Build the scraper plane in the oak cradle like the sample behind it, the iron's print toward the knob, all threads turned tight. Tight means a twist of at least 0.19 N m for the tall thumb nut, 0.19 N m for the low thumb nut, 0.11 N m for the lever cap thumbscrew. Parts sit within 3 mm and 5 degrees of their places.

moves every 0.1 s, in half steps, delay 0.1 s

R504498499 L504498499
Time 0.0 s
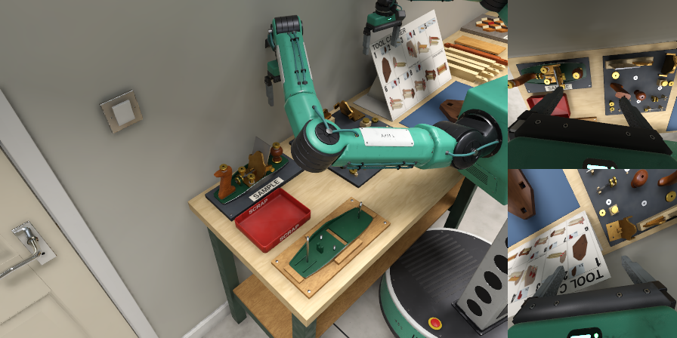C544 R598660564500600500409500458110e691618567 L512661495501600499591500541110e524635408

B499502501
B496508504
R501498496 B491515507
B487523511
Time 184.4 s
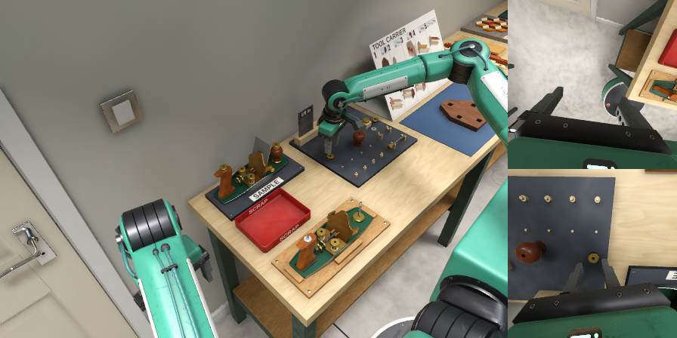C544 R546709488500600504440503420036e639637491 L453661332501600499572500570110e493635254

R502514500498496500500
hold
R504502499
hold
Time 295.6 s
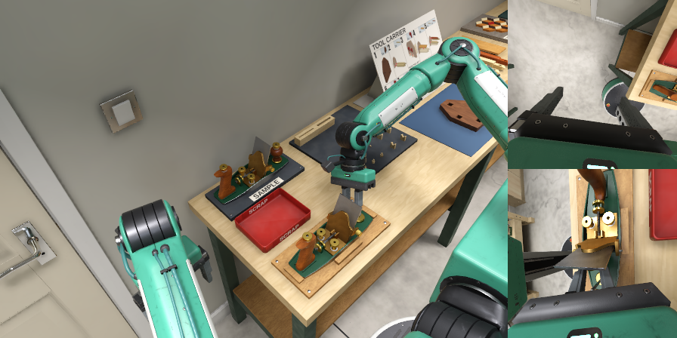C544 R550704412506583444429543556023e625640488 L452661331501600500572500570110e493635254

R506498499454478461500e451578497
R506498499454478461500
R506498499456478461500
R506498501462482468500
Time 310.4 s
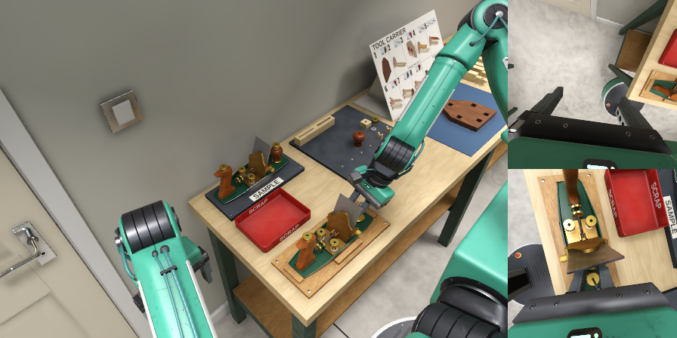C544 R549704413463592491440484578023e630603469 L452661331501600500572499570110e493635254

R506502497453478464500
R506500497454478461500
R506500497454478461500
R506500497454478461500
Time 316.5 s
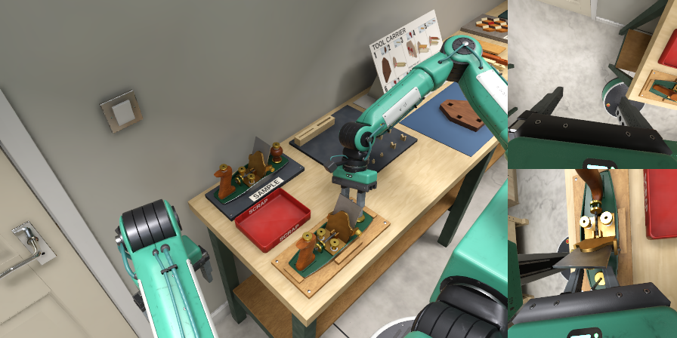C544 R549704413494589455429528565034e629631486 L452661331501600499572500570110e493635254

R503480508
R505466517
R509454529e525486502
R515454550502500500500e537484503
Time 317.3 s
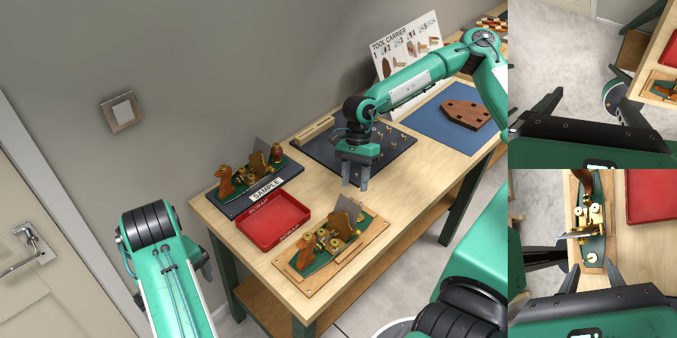C544 R553692430494591459429525566056e642627488 L453661332501600499572500570110e493635254

R531502604520496498500
R531504604520496498500
R531506604520496498500
R531508604520494498500e531502503
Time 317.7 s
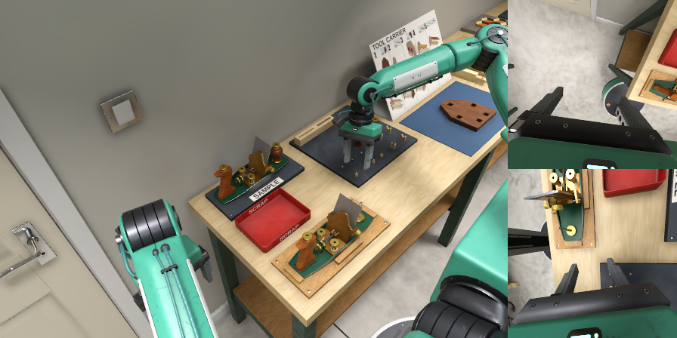C544 R560692455496596474427515566056e654628490 L452661331501600499572500570110e493635254

R531508602520494498500e529502501
R531508602520496498500e527504501
R531510604520496498500e527508503
R531512602518496499500e521510504
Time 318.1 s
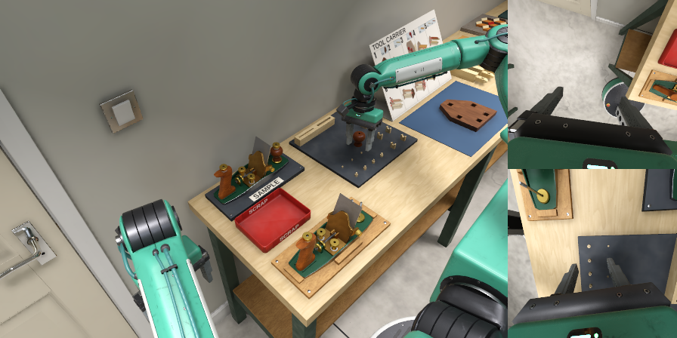C544 R565694475498599486425508565056e660628490 L452661331501600499572500570110e493635254

R530516598518496497500e517510503
R526516589514498498500e513512504
R521518573510498498500e509514504
R517520552e507514505
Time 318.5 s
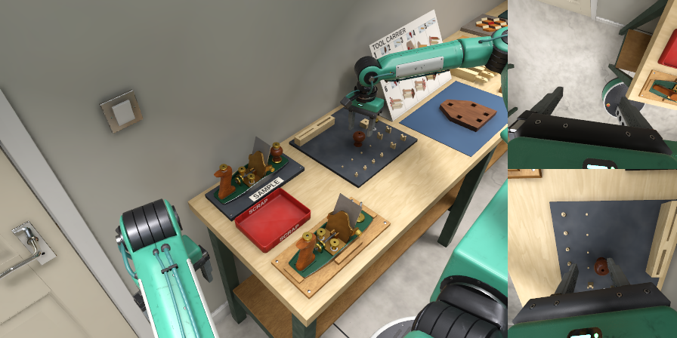C544 R571698499500600499423501564056e665631491 L453661332501600499572500570110e493635254

R512524530e501512504
R507524515502500502500
R503518504
R502508500
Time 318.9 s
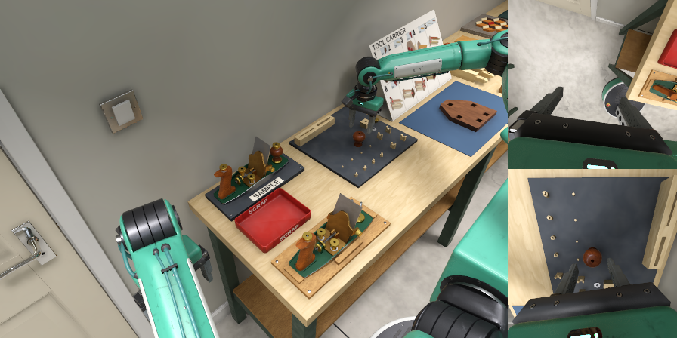C544 R573703505500600500422500563056e666633492 L453661332501600499572500570110e493635254

hold
hold
R500510498
R499522496
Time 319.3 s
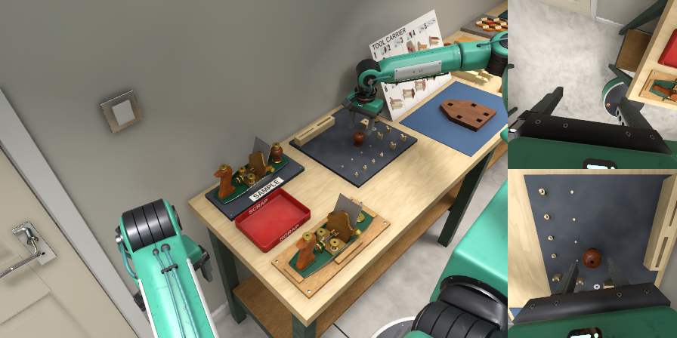C544 R573704505500600501422499563056e666633492 L453661332501600499572500570110e493635254

R501530496
R502530498
R502524500500502500500
R502516500
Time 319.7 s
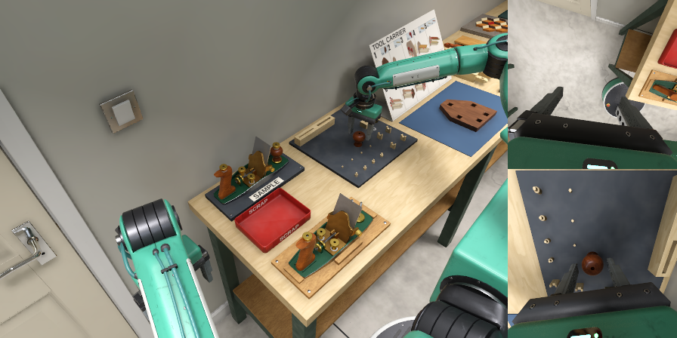C544 R573710505500600501422499563056e665636493 L452661332501600499572500570110e493635254

R502508500
hold
hold
R504498499500500500460
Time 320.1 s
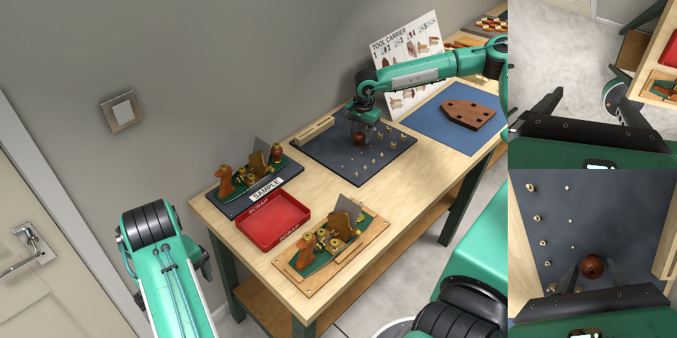C544 R573712505500600501423499564056e664637493 L453661332501600499572500570110e493635254

R504498499500500500460
R502498500500500500460
R502498500500500500490
R502498500500500500490
R502498500500500500490
hold
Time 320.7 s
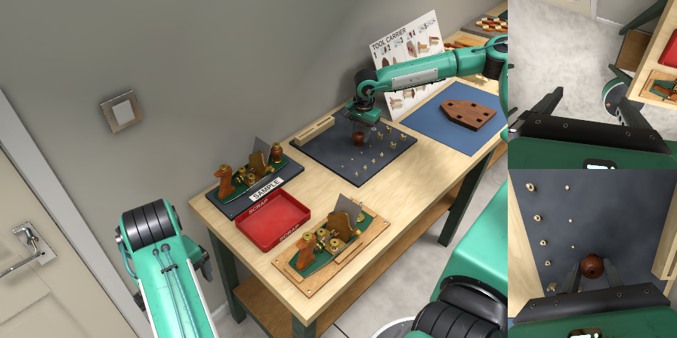C544 R573712505500600501423500564043e664637493 L453661332501600499572500570110e493635254

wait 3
R502486500
R501468496
R500452476
R493444452500498500500e496470491
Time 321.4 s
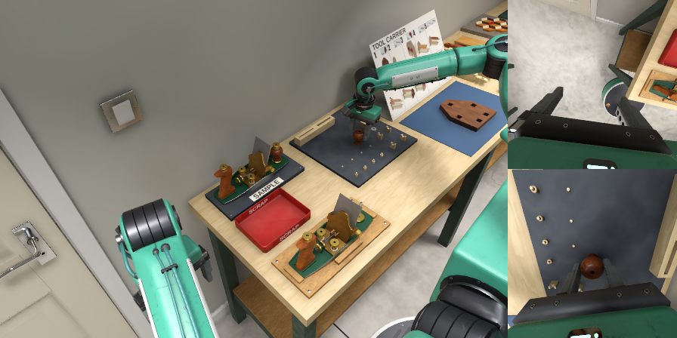C544 R573709505500600501423500564043e664636493 L453661332501600499572500570110e493635254

R487446427e488464488
R484454409500496500500e482466489
R482462400e478470490
R481470396498496500500e470472489
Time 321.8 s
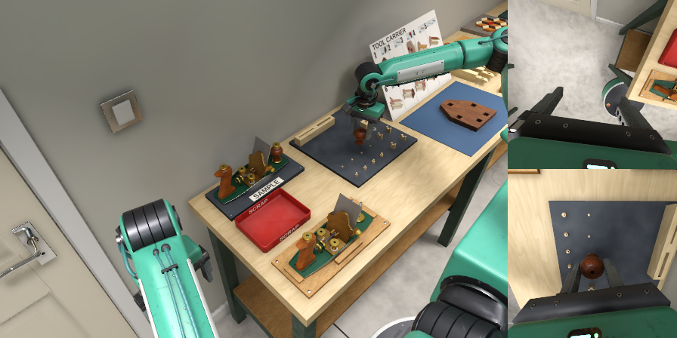C544 R570698490500600501422499562043e663629490 L453661331501600499572500570110e493635254

R481476394e465472488
R483478393500496500500e459470485
R481478394500496500500e454472484
R481480394e450472483
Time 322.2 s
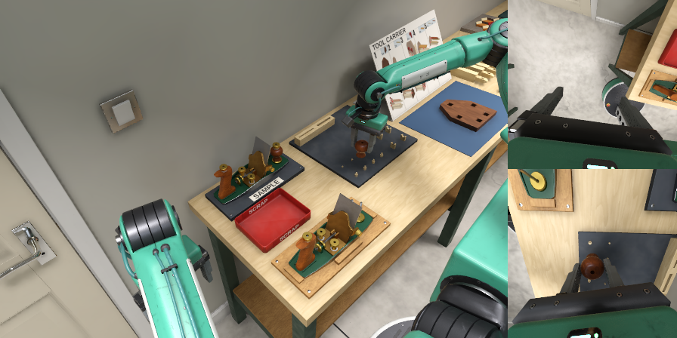C544 R565692464500600501420499560043e653620486 L452661332501600499572500570110e493635254

R481482396498498500500e445470479
R483482395498496500500e442468474
R481484396
R482488400500496500500
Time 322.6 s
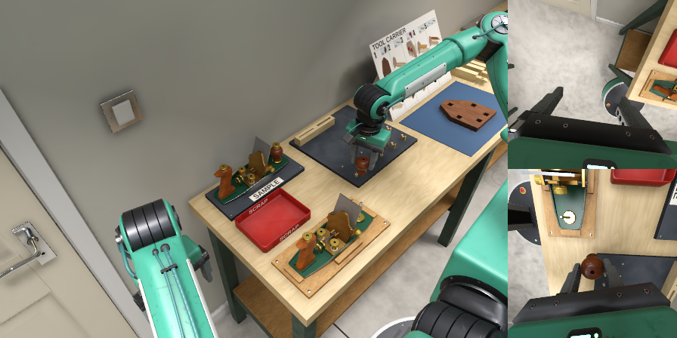C544 R561688441500600501419500558043e641613481 L452661332501600499572500570110e493635254

R486494411
R489500427
R493510450
R497518470
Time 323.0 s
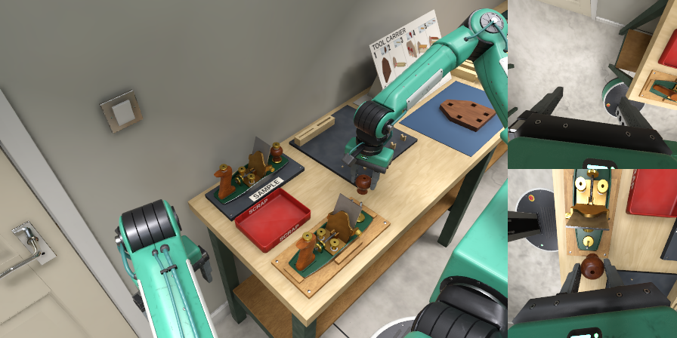C544 R557688422500600501418500557043e630610475 L452661331501600499572500570110e493635254

R500518488e485502495
R502514498e491502497
R504508499
hold
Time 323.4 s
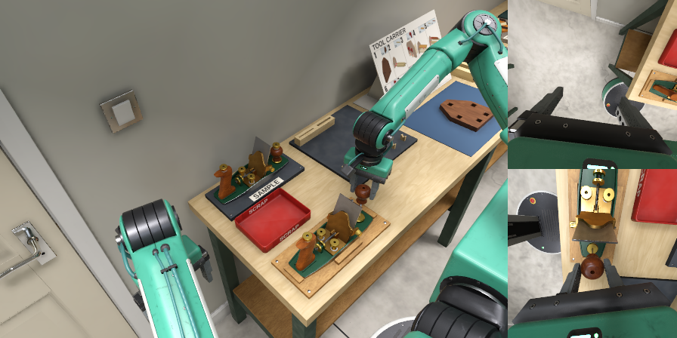C544 R556692420500600501418500557043e628610474 L452661332501600499572500570110e493635254

hold
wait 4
R502502500500500502500
R502506500
R502510500
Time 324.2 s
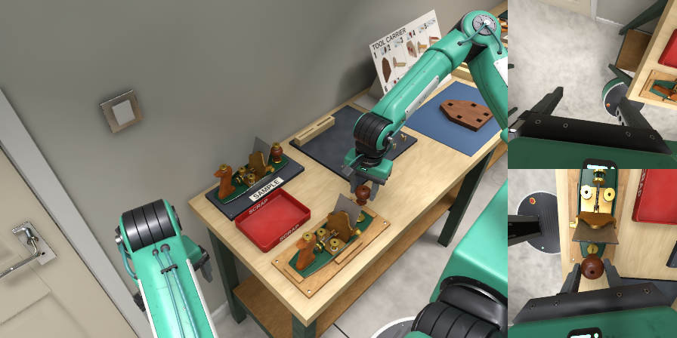C544 R557692420499600501418499557043e628610474 L452661331501600499572500570110e493635254

R502512500
R502508500
hold
hold
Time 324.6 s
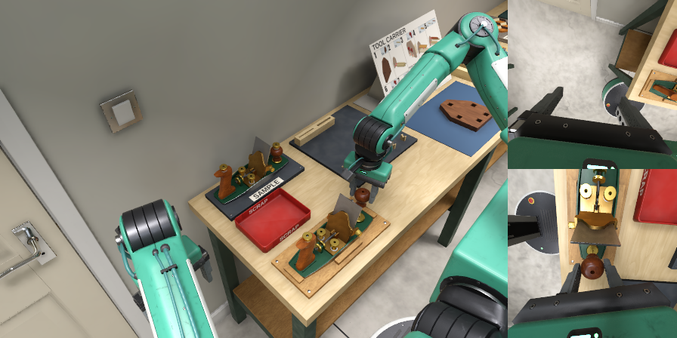C544 R556695420499600501418499557043e627611475 L452661332501600499572500570110e493635254

R502508500
R502522500498500500500
R504536499
R504546501
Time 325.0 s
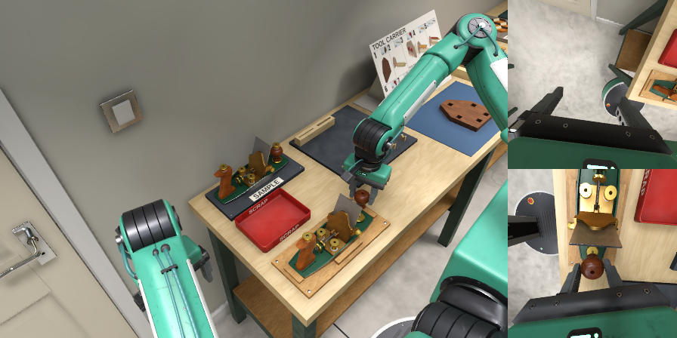C544 R556698420499600500418499557043e626614476 L452661331501600499572500570110e493635254

R504544501e482514501
R502536500
R502524500
R502514500
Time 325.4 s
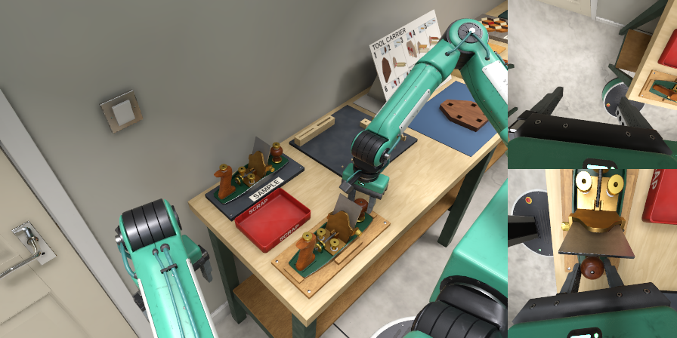C544 R556707420499600500418500557043e622616476 L452661331501600499572500570110e493635254

R502506502
hold
hold
hold
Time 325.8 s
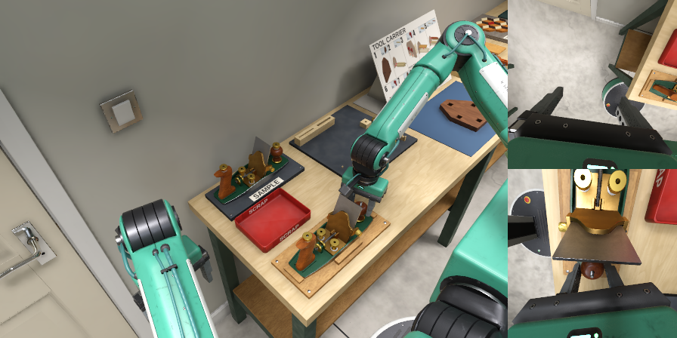C544 R556709420499600500418499557043e622617476 L452661331501600499572500570110e493635254

R504498499500500502510
hold
hold
hold
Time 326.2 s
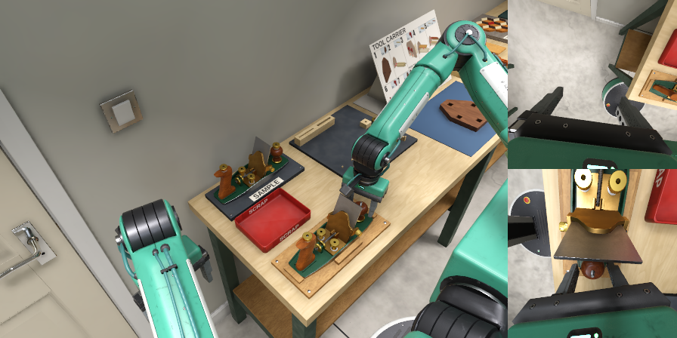C544 R557709420499600500418499557053e623617476 L452661332501600499572500570110e493635254

R502492500
R502480500
R502468502
R502460502
R507462515500498500500
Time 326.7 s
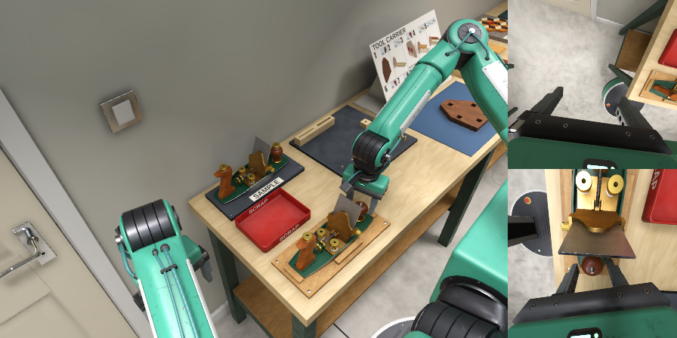C544 R557704420498600500418499557053e625614476 L452661332501600499572500570110e493635254

R515472536500496498500
R523480561500490500475
R531488582500480500500e569518532
R537494593500472500500e575524533
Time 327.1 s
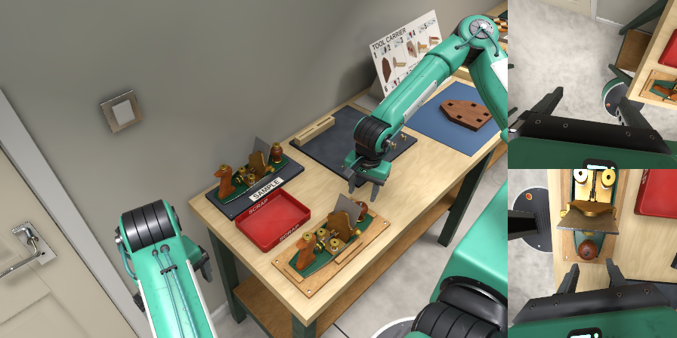C544 R559699427499600500416499554041e632615480 L452661331501600500572499570110e493635254

R535496591502466500500
R532498590502464500500
R532500588502464500500
R534502587500462500500e562532519
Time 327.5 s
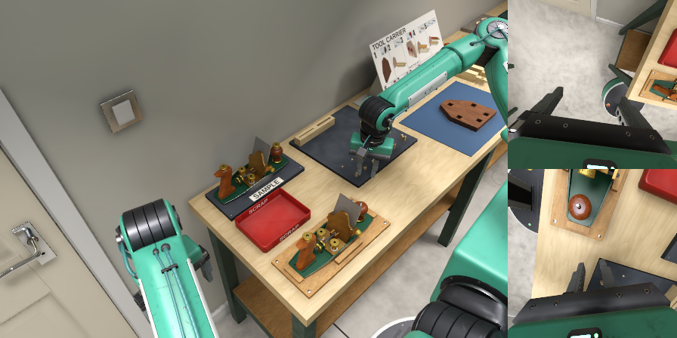C544 R566698450499600500404499529028e653624488 L452661331501600500572500570110e493635254

R534502587500462500500e557528514
R532502590502464500500e551528511
R532504590502464500500e548530510
R532504590500462500500e546530508
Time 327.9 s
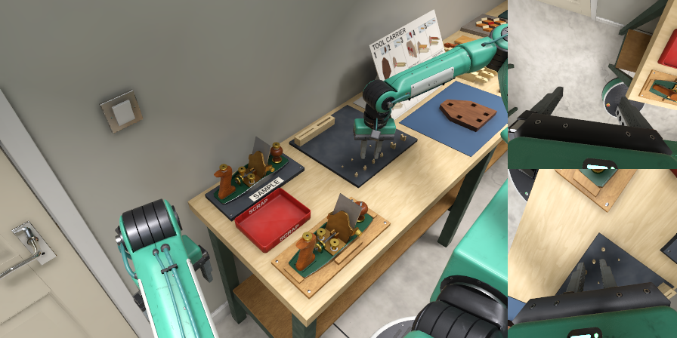C544 R572699467499600500400499504028e663628490 L453661332501600500572500570110e493635254

R532502588500462500500e542528507
R532502588502464500500e535522504
R532502588502464500500
R532504588502462500500
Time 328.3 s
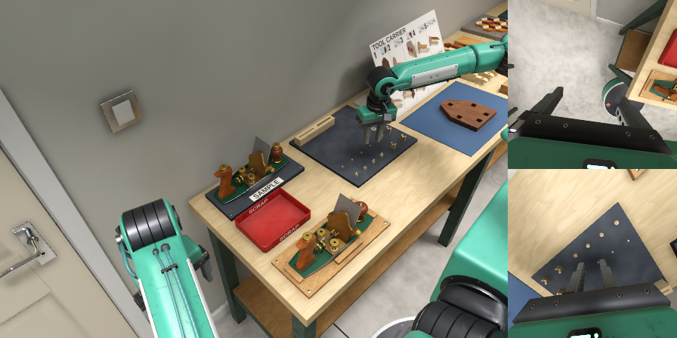C544 R579699487499600500403500477028e672634492 L453661332501600499572500570110e493635254

R532506588500462500500
R534508589500464500500
R532514590502464500500e513516502
R532522586502468500500e505516503
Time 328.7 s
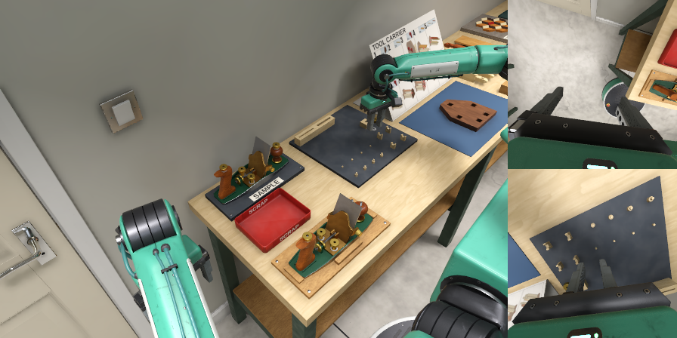C544 R586701507500600500413500451028e678640492 L453661332501600499572500570110e493635254

R528530576502476500500e503518504
R523536559502486500500e499518504
R515540536500494500500e495516505
R507536515500498500500
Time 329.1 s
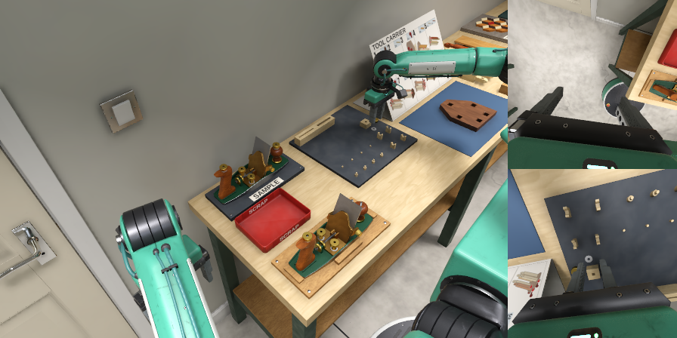C544 R591707523500600500424501436028e680643493 L453661332501600499572500570110e493635254

R503522504
R502510498
R502502498
hold
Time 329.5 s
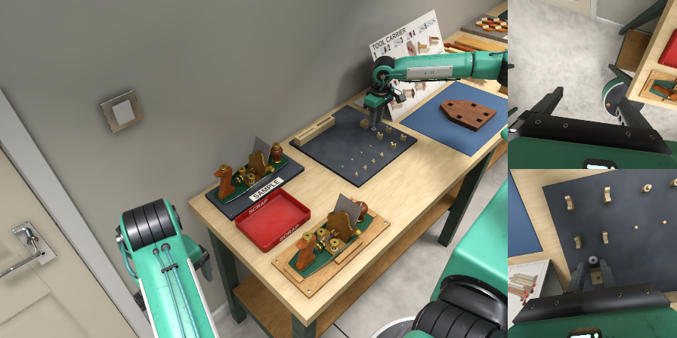C544 R592713525501600500424501435028e679646494 L453661332501600499572500570110e493635254

hold
R500512500500500502500
R500526500
R500528500
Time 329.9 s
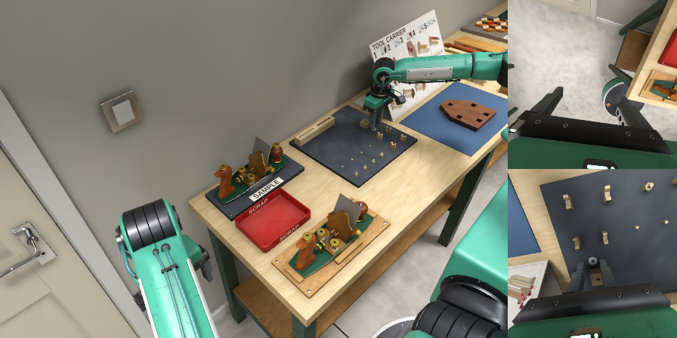C544 R592716526500600500424500435028e679647494 L453661332501600499572500570110e493635254

R502522498
R502510498
hold
R502502500500498500471
hold
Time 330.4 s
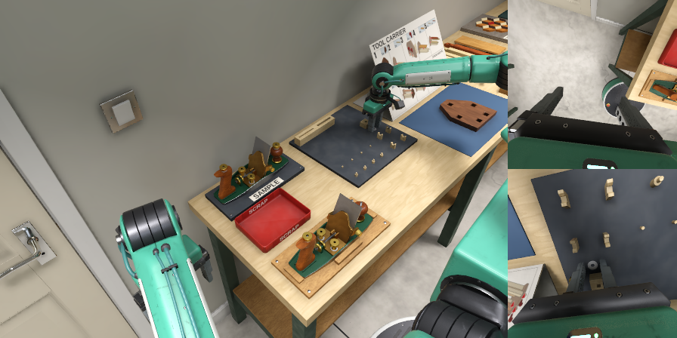C544 R592719526500600501424500435028e679648494 L453661332501600499572500570110e493635254

hold
hold
hold
hold
R502488498
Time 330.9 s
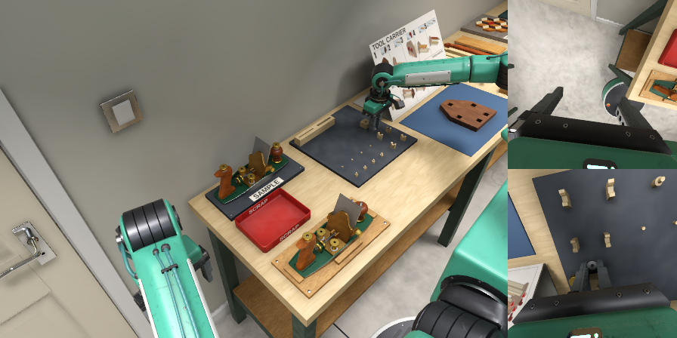C544 R592719526500600501425501434018e679648494 L453661332501600499572500570110e493635254

R502472498
R502452498
R500440490
R492440467500502500500e497472494
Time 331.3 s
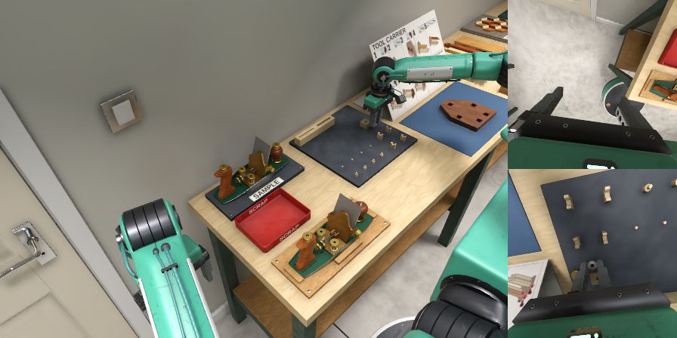C544 R592712525500600501425500434018e680646494 L453661332501600499572500570110e493635254

R482446442
R473458419500504500500
R471468406500508500500
R468476400500508500500
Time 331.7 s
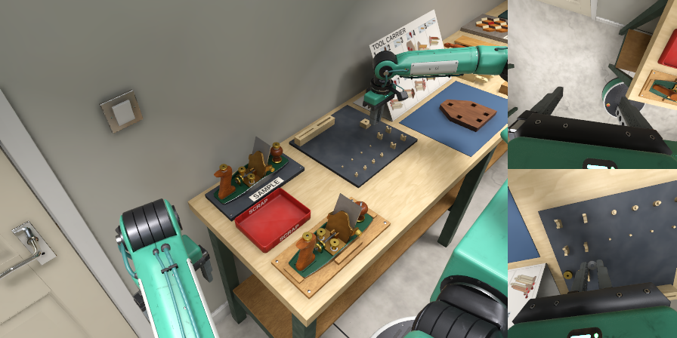C544 R587702511500600501423500436018e680641492 L453661332501600499572500570110e493635254

R468480400498508500500e473476499
R468484400498508500500e467472498
R468488398498508500500e463476498
R469488398498510500500e455478498
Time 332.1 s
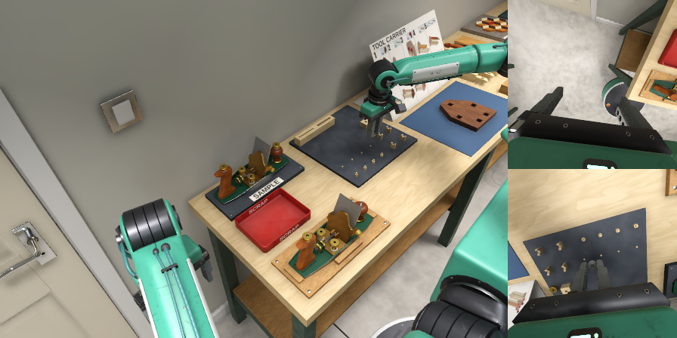C544 R579698487500600501419500442018e672635492 L453661332501600499572500570110e493635254

R469488398498510500500e451476497
R468488398500508500500e442472494
R468490398500508500500e438474493
R468490400498508500500e435472489
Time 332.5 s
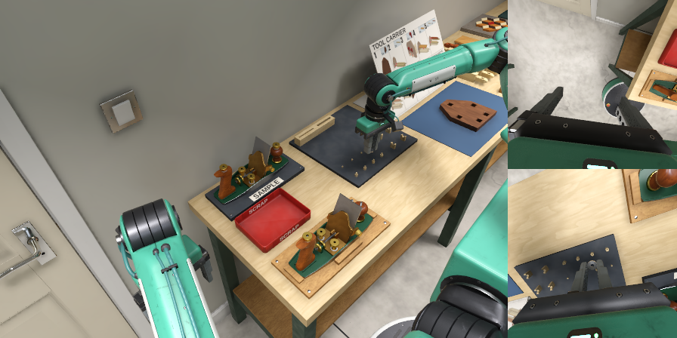C544 R572696467500600501415500447018e664630491 L453661332501600499572500570110e493635254

R468488400498508500500e432470486
R468488400500508500500e425470481
R468492400500508500500e423472477
R468494400498508500500e422474473
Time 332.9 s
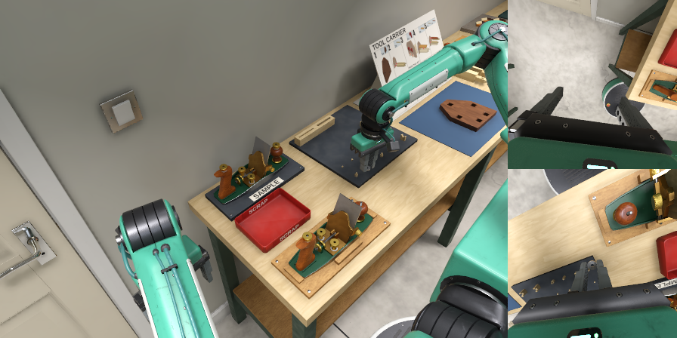C544 R565694445500600501412501453018e649623487 L452661332501600499572500570110e493635254

R471496406498508500500e424476471
R475500417e432482472
R480508433500502502500
R488516453
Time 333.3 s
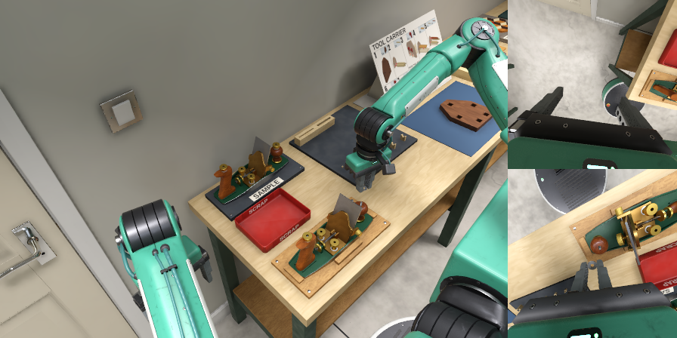C544 R558694425500600501410500457018e633617481 L452661331501600499572500570110e493635254

R495520474
R500518490
R502514498
R502508500
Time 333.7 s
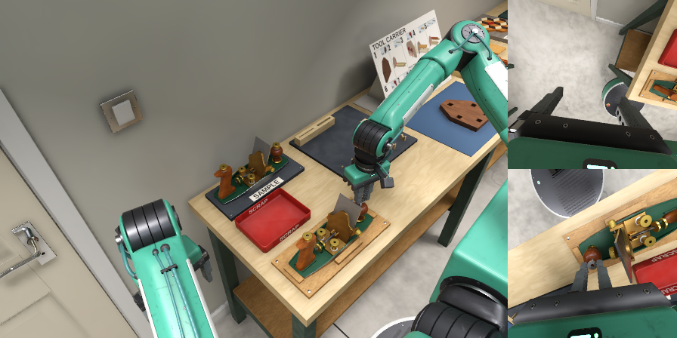C544 R557698420499600500410500457018e626618478 L452661332501600499572500570110e493635254

hold
hold
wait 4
R502502502
R502506502
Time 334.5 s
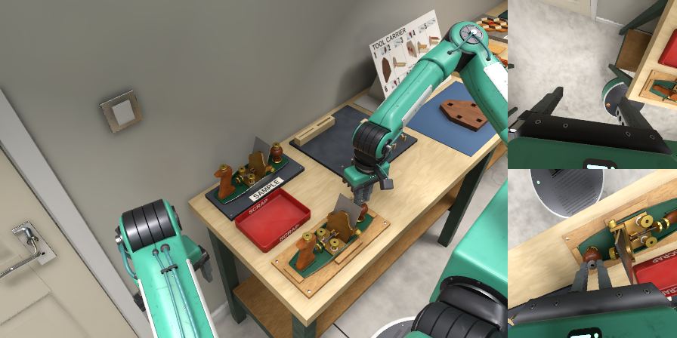C544 R557699420500600500410500457018e625618479 L452661331501600499572500570110e493635254

R504512501
R504516499
R502516500
R502514500
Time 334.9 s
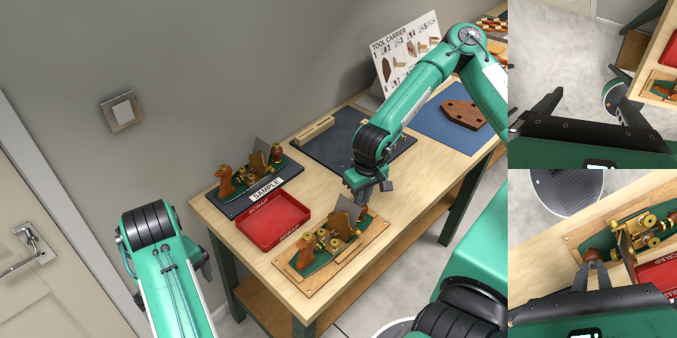C544 R557702420500600501410500457018e624620479 L452661331501600499572500570110e493635254

hold
hold
hold
R502500500498500500510
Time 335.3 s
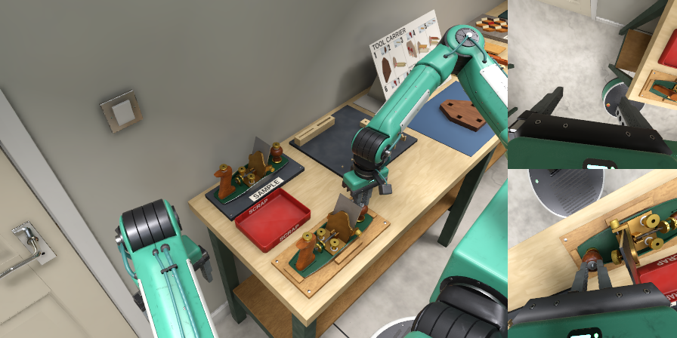C544 R557703420499600500410500457018e624621479 L452661332501600499572500570110e493635254

hold
hold
hold
R504492499
R504480499
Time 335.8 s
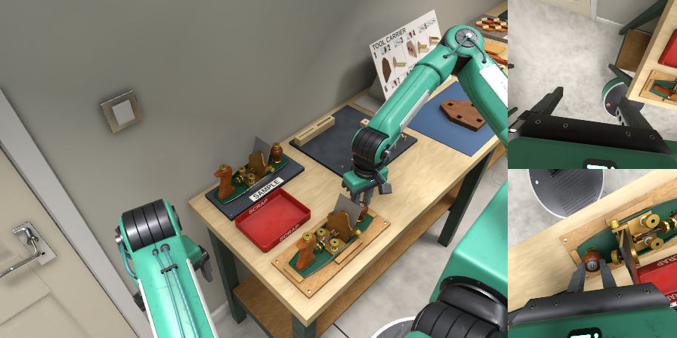C544 R556703420500600500410499457028e624621480 L452661332501600499572500570110e493635254

R505472505e509484496
R506470513
R514476534500504500500
R523484559500508500500
